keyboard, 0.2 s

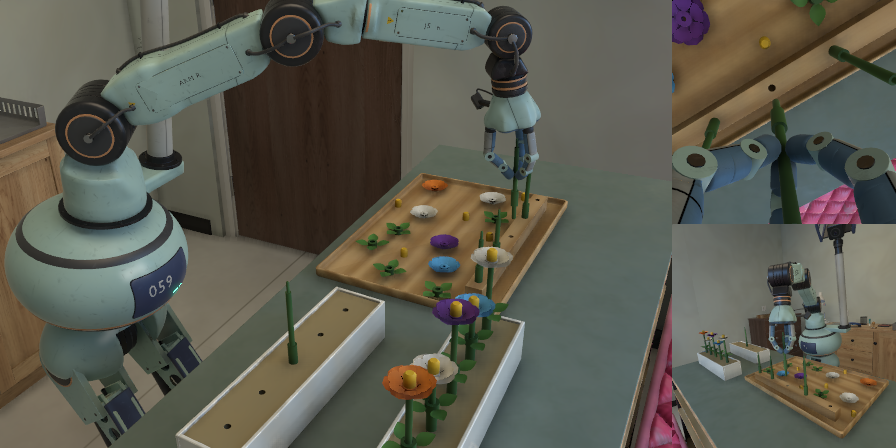R 306 527 1190, 15 99 1, 99 -15 0, 5, tips 0 -11 146, 9 5 146, -9 5 146. Base. Camera 699, -2 46 89, 100 3 0

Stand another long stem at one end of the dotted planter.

> a16 r37 s17 x5
